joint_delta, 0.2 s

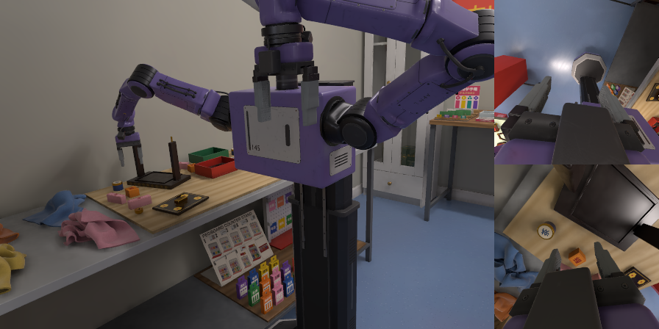R joints 128 39 -77 78 70 -76 38, 186 -756 134, 0 0 -100, -87 50 0, 66. L joints 159 59 62 115 4 -135 104, 350 241 409, 0 0 -100, 0 -100 0, 94. Torso joints 733. Base. Camera 842 651 510, -66 -70 -28, -71 70 -8

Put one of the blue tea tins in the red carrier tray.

R443592580319468470496500 L500500500500500499500500
